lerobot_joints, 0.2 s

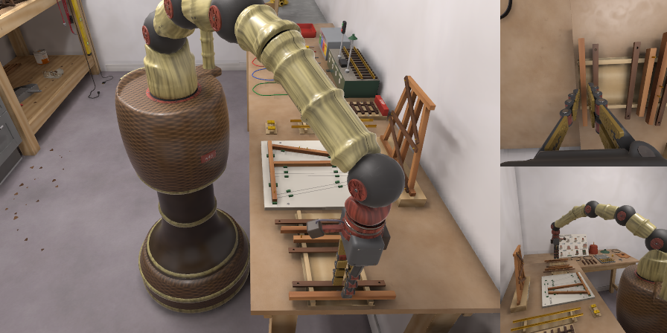R joints 8 58 14 45 0 62 -57, 833 -115 63, 0 1 -100, -75 66 0, 17. Torso joints 259. Camera 1008 -526 690, -58 52 -63, 67 74 -1
{"j1.pos": 8.3, "j2.pos": 58.2, "j3.pos": 13.7, "j4.pos": 45.2, "j5.pos": 0.4, "j6.pos": 62.4, "j7.pos": -57.1, "grip.pos": 13, "t1.pos": 258.8}

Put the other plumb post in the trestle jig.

{"j1.pos": 8.3, "j2.pos": 58.1, "j3.pos": 13.8, "j4.pos": 45.3, "j5.pos": 0.4, "j6.pos": 62.3, "j7.pos": -57.1, "grip.pos": 13, "t1.pos": 258.8}
